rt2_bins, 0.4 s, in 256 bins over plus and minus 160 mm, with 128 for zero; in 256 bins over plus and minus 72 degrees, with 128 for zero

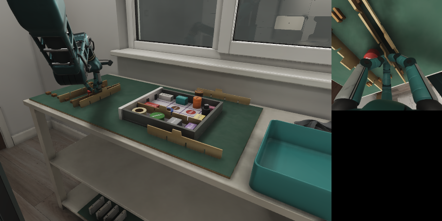R 291 506 57, 0 0 -100, -58 -82 0, 0, tips 0 -6 153, 10 6 153, -6 3 152. Base. Camera 58 -484 407, 49 75 -43, 84 -54 1

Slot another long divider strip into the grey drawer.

0 128 128 137 128 128 128 218 128 129 126 126 127 125 130 127 126 128 128 128
